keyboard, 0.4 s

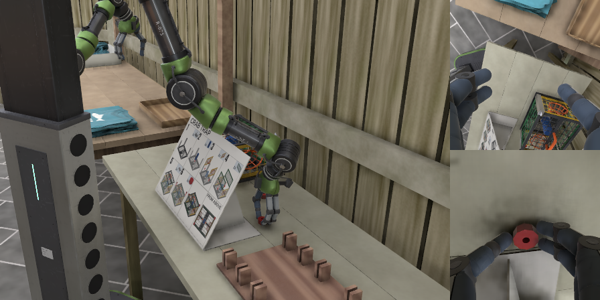R 116 780 1337, -12 98 -13, 45 -6 -89, 29, tips 0 -24 145, 12 22 146, -12 23 146. L -384 398 2001, 0 100 0, 76 0 65, 79, tips 0 49 146, 12 -48 147, -12 -48 147. Base. Camera 1582, 0 38 92, 100 0 0

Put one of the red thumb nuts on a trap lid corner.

R> f1 x7 middle 0 -4 0
